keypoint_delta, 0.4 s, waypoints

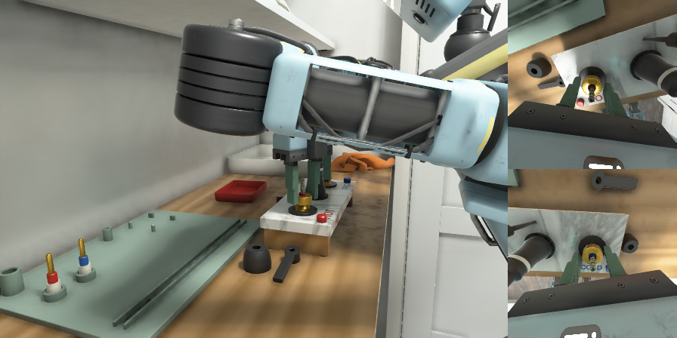R 167 191 830, 1 100 1, 13 -1 99, 42. L 87 192 643, -1 100 0, 80 1 60, 42. Base. Camera 287, -1 21 98, 100 3 0

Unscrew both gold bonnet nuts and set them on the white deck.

R500500500470501534529501465 L501500499496500456504500546 B500500500
